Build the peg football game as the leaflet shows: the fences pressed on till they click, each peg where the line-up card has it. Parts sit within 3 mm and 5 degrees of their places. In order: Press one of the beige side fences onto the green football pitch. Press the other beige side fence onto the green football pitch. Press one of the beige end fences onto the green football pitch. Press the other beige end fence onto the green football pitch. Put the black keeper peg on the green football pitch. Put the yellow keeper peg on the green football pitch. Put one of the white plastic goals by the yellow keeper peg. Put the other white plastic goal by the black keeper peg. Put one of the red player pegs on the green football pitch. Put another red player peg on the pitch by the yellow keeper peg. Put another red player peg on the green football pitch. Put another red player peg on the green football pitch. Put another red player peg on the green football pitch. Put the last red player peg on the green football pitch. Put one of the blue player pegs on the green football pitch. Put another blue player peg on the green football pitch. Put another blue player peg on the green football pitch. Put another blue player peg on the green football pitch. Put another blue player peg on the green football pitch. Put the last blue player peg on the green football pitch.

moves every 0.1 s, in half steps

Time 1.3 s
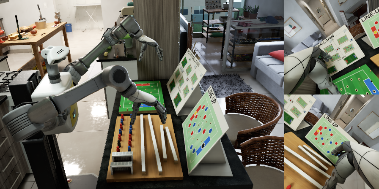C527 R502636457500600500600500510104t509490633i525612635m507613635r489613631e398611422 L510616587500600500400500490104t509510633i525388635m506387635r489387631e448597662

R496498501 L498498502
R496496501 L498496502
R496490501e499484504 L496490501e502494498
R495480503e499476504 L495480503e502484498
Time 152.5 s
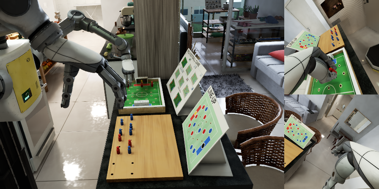C527 R472566371500600500600500499104t509490633i525612635m507613635r489613631e365541346 L474656595500600500469500595006t516462634i526440636m506439635r489454562e395564638

L505500601500464498500t500492498
L505502603500464500500t500493497
L505508601502464500500t500493497i499506498
L504518599502464500500t500492498
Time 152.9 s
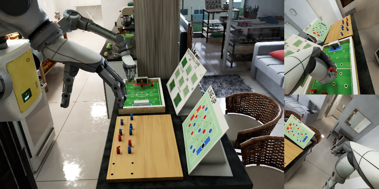C527 R472566371500600500600500499104t509490633i525612635m507613635r489613631e365541346 L476657617500600500444500583006t516462634i526440636m506439635r489454562e389564640

L502532586502468500500t500492498
L503546566502476498500t500493498
L502550539502484498500t500493498e523520499
L499546516t500493498e525518497
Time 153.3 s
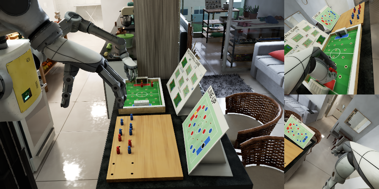C527 R472566371500600500600500499104t509490633i525612635m507613635r489613631e365541346 L477667633500600500429500571006t516462634i527440636m506439635r489454562e390568640

L500532502t500493498
L496514497t500493498
Lt500493498
Lt500493498
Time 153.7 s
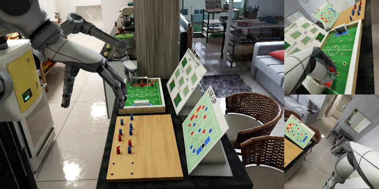C527 R472566371500600500600500499104t509490633i525612635m507613635r489613631e365541346 L477671633500600500429500570006t516462634i527440636m506439635r489454562e392569640

Lt500493498
Lt500493498
Lt500493498
L499498496t500493498
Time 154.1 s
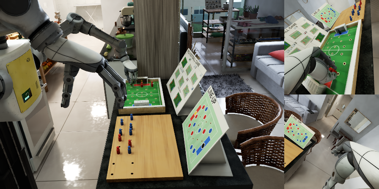C527 R472566371500600500600500499104t509490633i525612635m507613635r489613631e365541346 L477671633500600501429500570006t516462634i527440636m506439635r489454562e392569640

L499498496t499493498
Lt499493498
Lt499493498
Lt499493498
Lt499493498
L498502500t499493498
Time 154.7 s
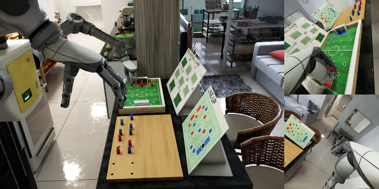C527 R472566371500600500600500499104t509490633i525612635m507613635r489613631e365541346 L477671633500600501429500570006t516462634i527440636m506439635r489454562e392569640

L498508498t499493498
L498512498t499493498
L498514500t499493498
L496518499t499493498
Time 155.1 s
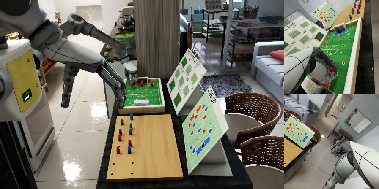C527 R472566371500600500600500499104t509490633i525612635m507613635r489613631e365541346 L477674633500600501429500570006t516462634i527440636m506439635r489454562e393571640

L496520499t499493498
Lt499493498
L498502500t499493498
Lt499493498m500501500
Lt499493498
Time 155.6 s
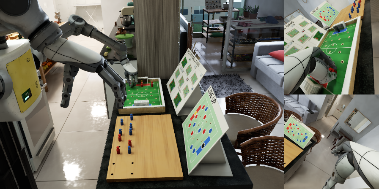C527 R472566371500600500600500499104t509490633i525612635m507613635r489613631e365541346 L477676633500600501429500570006t516462634i527440636m506439635r489454562e394572640

Lt499494499i499504499
Lt500498500i500501500m500501500
Lt500501500i500499500m500500499
Lm500499500
Li500499500
Lt500501500i500499500m500498500
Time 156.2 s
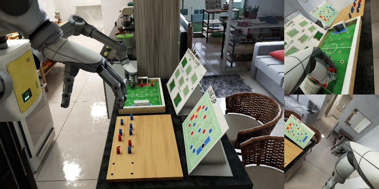C527 R472566371500600500600500499104t509490633i525612635m507613635r489613631e365541346 L477677633500600501429500570009t516464635i527439636m506438635r489454562e394572640

Lt500503500i500497500m500496500
Lt499506499i499491499m500493500r500501503
Lr500501505
Lt500502500r500501506
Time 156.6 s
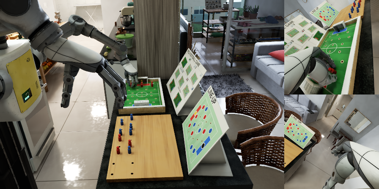C527 R472566371500600500600500499104t509490633i525612635m507613635r489613631e365541346 L477677633500600501429500570021t515469634i526431635m506432635r489455565e394572640

L498492500i500499500r500501505
L498468498
L498440491500502500500t500499500r500501502
L495430464500508500500r500500501
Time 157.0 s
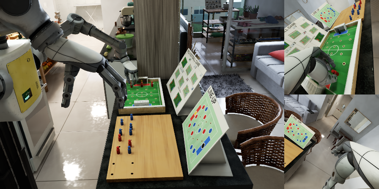C527 R472566371500600500600500499104t509490633i525612635m507613635r489613631e365541346 L477670632501600501429500571022t515469634i526430635m506431635r489457570e391569640

L493434435500516500500r500500501
L492452412500520500500
L492472400498522500500e509482494
L493486396498524500500e522490492
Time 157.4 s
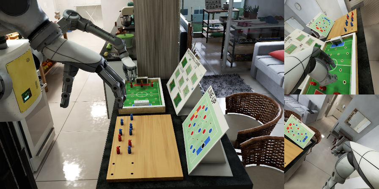C527 R472566371500600500600500499104t509490633i525612635m507613635r489613631e365541346 L476660614501600501440500580022t515469634i526430635m506431635r489457571e389564640

L494492392500526500500
L490496392500526502500
L490496394498526502500
L490498394498526500500
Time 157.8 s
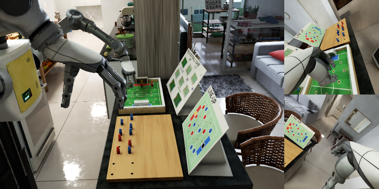C527 R472566371500600500600500499104t509490633i525612635m507613635r489613631e365541346 L474659591500600501457500590022t515468634i526430635m506431635r489457571e395564638

L490500394498524500500
L491498394498524500500e555502479
L491498394500526500500
L491498394500526500500
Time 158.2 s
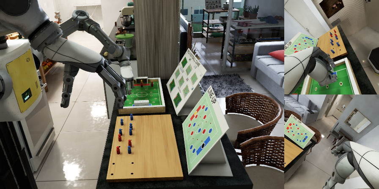C527 R472566371500600500600500499104t509490633i525612635m507613635r489613631e365541346 L473659567500600501475500597022t515468634i526430635m506431635r489457571e406565634

L490500394498524500500
L491498394498524500500e569508461
L491498396498526500500e575506452
L489498396498526500500
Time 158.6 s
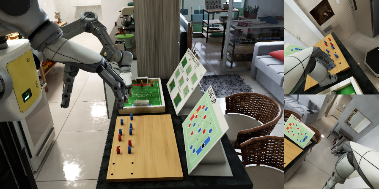C527 R472566371500600500600500499104t509490633i525612635m507613635r489613631e365541346 L472659544500600500494500600022t515468634i526430635m506431635r489457571e421566625

L490498394500524500500
L491498396500524500500e572512437
L491498396498524500500e572514429
L491500396498524500500e569516424
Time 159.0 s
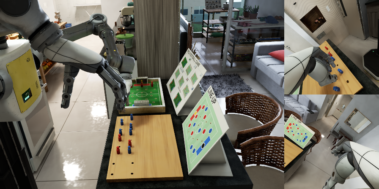C527 R472566370500600500600500499104t509490633i525612635m507613635r489613631e365541346 L470659520500600501513500599022t515468634i526430635m506431635r489457571e437569612

L491500396498526500500e566518420
L489502396498526500500e560522419
L490504400498524500500e554524415
L492510412498520498500
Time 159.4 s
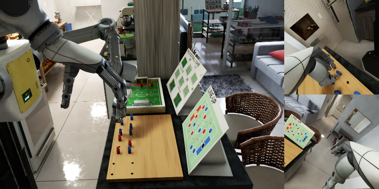C527 R472566370500600500600500499104t509490633i525612635m507613635r489613631e365541346 L469660497499600500532500595022t515468634i526430635m506431635r489457571e451572593

L492514429498516498500
L494520452498512500500
L496524471498508500500
L496516489
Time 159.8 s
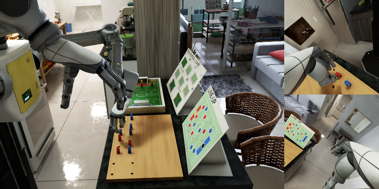C527 R472566370500600500600500499104t509490633i525612635m507613635r489613631e365541346 L468665485500600500541500591022t515468634i526430635m506431635r489457571e456578582

L496504499
hold
hold
hold
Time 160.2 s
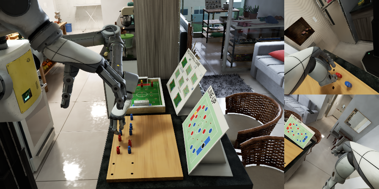C527 R472566370500600500600500499104t509490633i525612635m507613635r489613631e365541346 L468665484500600500541500591022t515468634i526430635m506431635r489457571e456579582

hold
L499498504
L497498505
L497498505
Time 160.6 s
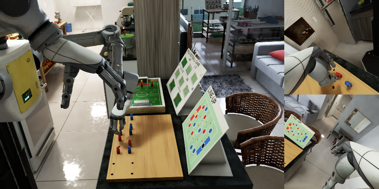C527 R472566370500600500600500499104t509490633i525612635m507613635r489613631e365541346 L468665484500600500541500591022t515468634i526430635m506431635r489457571e456579582

hold
hold
hold
L498518502
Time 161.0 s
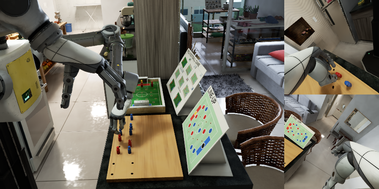C527 R472566370500600500600500499104t509490633i525612635m507613635r489613631e365541346 L468666485500600500541500591022t515468634i526430635m506431635r489457571e456579582

L500536500e507524485
L500542500e507524487
L498540502500500500500
L495530503
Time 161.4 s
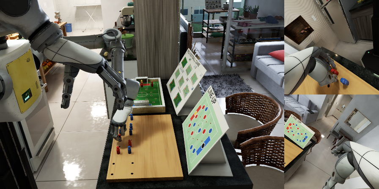C527 R472566370500600500600500499104t509490633i525612635m507613635r489613631e365541346 L469675484500600500542500591022t515468634i526430635m506431635r489457571e457584580

L495516503
L497506504
hold
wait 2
Lt500497500i499503500m500503500
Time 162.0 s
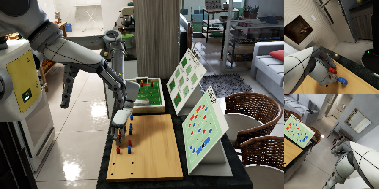C527 R472566370500600500600500499104t509490633i525612635m507613635r489613631e365541346 L469677484500600500542500591022t515468634i526430635m506431635r489457571e457586580

Lt501496500i499505500m500504500
Lt501496500i500505500m500505500
Lt501496500i500505500m500505500
Lt501496500i500505500m500505500
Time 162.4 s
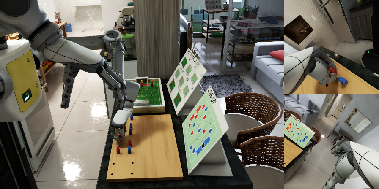C527 R472566370500600500600500499104t509490633i525612635m507613635r489613631e365541346 L469677484500600500542500591011t516464634i526436635m506436635r489457571e457586580

Lt501496500i500505500m500505500
Lt500501500i500500499m500505500
L498500502t500497499i499502499m500501499
Lt501491497i499504498m500501498r500500497
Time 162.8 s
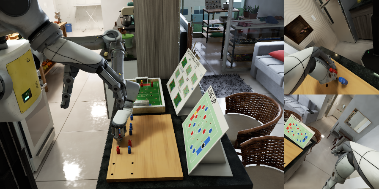C527 R472566370500600500600500499104t509490633i525612635m507613635r489613631e365541346 L469677484500600500542500591009t516464635i526438635m506440636r489457571e457586580

Lt501493498i500503499m500499499
L497482504t500495499m500501500r500500497
L497452504i499504499r500500497
L503428517500498500500m500502499e492454521
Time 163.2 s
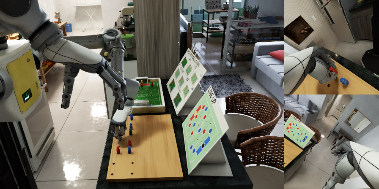C527 R472566370500600500600500499104t509490633i525612635m507613635r489613631e365541346 L469672485500600500542500591007t516462634i526438635m506439635r489457567e457583581

L510420541500494500500t500495499r500499498
L518432569500492500500t500494498r500499498
L526456591500490500500t501493498r500499498
L532476603502488502500t501493498i499505499r500499498e461488569
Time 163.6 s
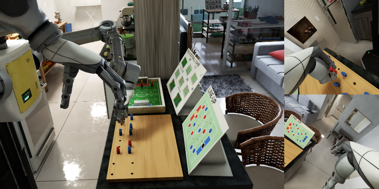C527 R472566370500600500600500499104t509490633i525612635m507613635r489613631e365541346 L473658498501600499536500593007t516462634i526438636m506440635r489455564e450574594

L535488605502488502500t500493498r500499498e463492560
L533494605500488502500t500494498e461498557
L532498603500488500500t500494498
L534498603502488500500
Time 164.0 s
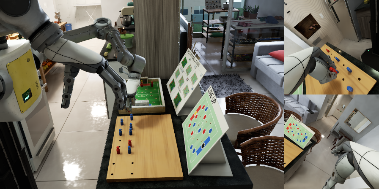C527 R472566370500600500600500499104t509490633i525612635m507613635r489613631e365541346 L481656520500600499527501596007t517462634i526438636m506440635r489454562e441573608

L533500607502488500500
L533498607502488500500e466504538
L533500607502488500500e469498530
L533500605500488500500e472502527
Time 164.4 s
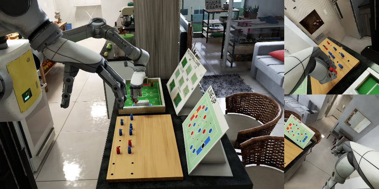C527 R472566370500600500600500499104t509490633i525612635m507613635r489613631e365541346 L488656544500600500518500598007t517462634i526438636m506440635r489454562e432574618

L534498603500488500500e475506523
L534496603502486500500e480506518
L531500605502486500500e487510514
L532498603502488500500e488510510
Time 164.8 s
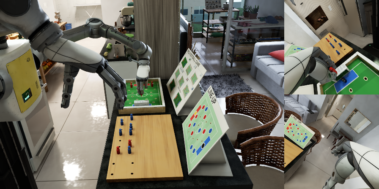C527 R472566370500600500600500499104t509490633i525612635m507613635r489613631e365541345 L496656567500600499508501600007t517462634i526438636m506440635r489454562e426575623

L532500603502488500500e497512504
L534500603502488498500e500512500
L533502605502488498500e509518496
L532510601500488500500e519524488
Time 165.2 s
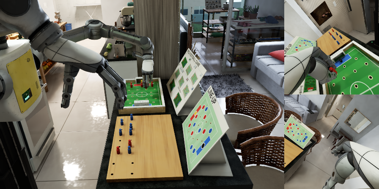C527 R472566371500600500600500499104t509490633i525612635m507613635r489613631e365541346 L503656590500600499499501600007t517462634i526438636m506440635r489454562e425578624

L531520598502488500500
L525532585502490498500
L519546563502492498500
L513552537
